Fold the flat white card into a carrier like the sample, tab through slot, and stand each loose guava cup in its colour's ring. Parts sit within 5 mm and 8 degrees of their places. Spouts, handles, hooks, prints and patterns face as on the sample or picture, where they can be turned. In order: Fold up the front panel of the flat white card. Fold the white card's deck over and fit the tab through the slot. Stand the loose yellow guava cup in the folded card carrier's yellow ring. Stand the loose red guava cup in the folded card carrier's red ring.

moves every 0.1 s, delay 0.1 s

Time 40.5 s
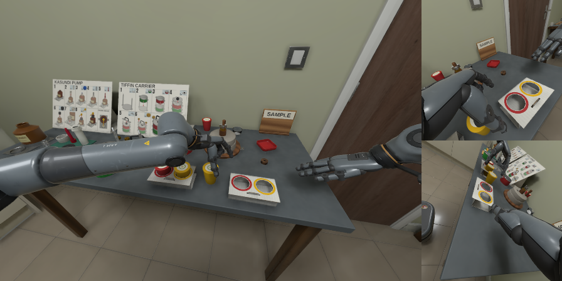C534 R599593326505600496419507559027t558603574i533641599m506653601r479641601e623581241 L509584347540590483453505412056t517503624i528405625m506456575r487460567e398549292

L477509515489490492500t500500499
R500500500 L477511515488490493500
L479511514489490493500
L487507508494494496500
hold
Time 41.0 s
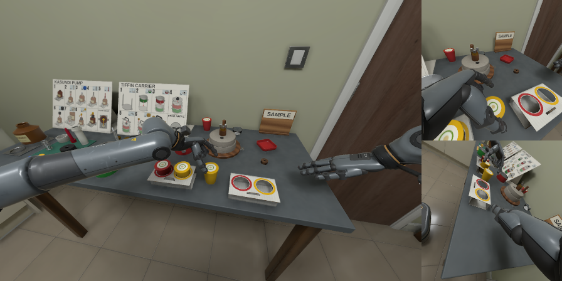C534 R600593327505600495422507562027t558603574i533641599m506653601r479641601e623582239 L497589354557578474470491405056t517503623i528405625m506456575r487460567e392554286

L500500500500500500500
hold
L500502500t500495500i500503500
L500509500t500490500i499509500
L500517499t500486500i499512500e500503500
